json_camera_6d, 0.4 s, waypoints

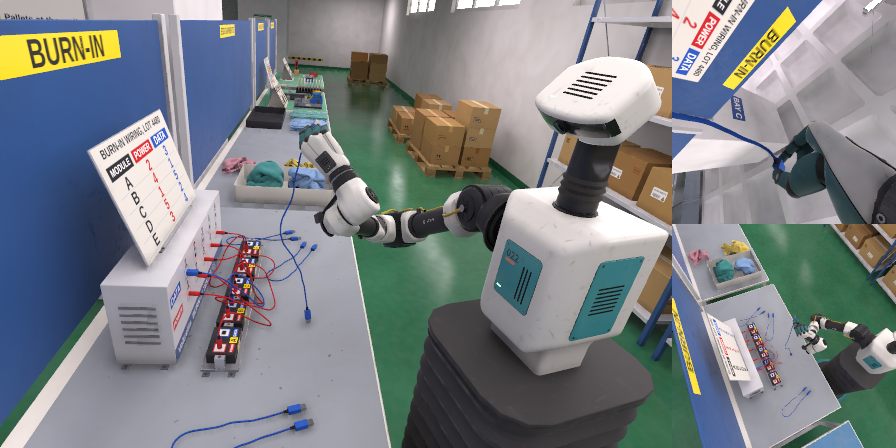R -56 -218 965, -13 -71 70, -69 -44 -57, 2, tips 16 35 124, 16 59 125, 7 45 62, -10 43 55, -22 42 50. Base. Camera 1619, 8 -89 -44
{"arm": {"position": [-0.056, -0.218, 0.965], "rotation": [-0.711, 0.555, 0.432, -0.692, -0.441, -0.571], "gripper": 0.002, "thumb": [0.016, 0.035, 0.124], "index": [0.016, 0.059, 0.125], "middle": [0.007, 0.045, 0.062], "ring": [-0.010, 0.043, 0.055], "little": [-0.022, 0.042, 0.050]}, "base": [0.000, 0.000, 0.000]}

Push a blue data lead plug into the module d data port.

{"arm": {"position": [-0.059, -0.216, 0.962], "rotation": [-0.711, 0.555, 0.433, -0.692, -0.441, -0.572], "gripper": 0.000, "thumb": [0.017, 0.048, 0.119], "index": [0.018, 0.046, 0.120], "middle": [0.007, 0.045, 0.063], "ring": [-0.010, 0.043, 0.055], "little": [-0.021, 0.042, 0.050]}, "base": [-0.006, -0.004, 0.000]}
